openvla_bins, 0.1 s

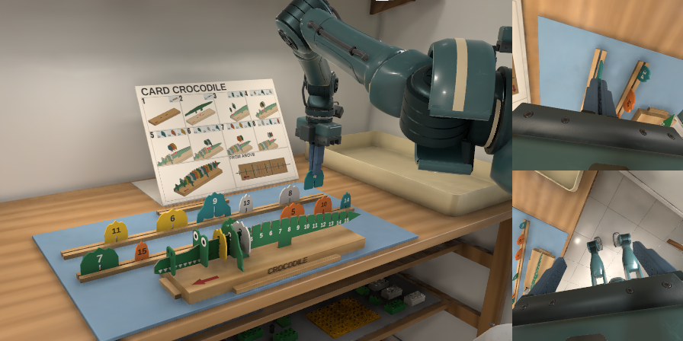R 518 -155 1005, -5 95 31, 97 12 -21, 110. L 144 -4 1257, -4 95 31, 61 27 -75, 2. Base. Camera 469, 4 -95 -31

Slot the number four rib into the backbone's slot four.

128 128 128 128 128 128 255 122 117 109 128 112 121 1 128 128 128
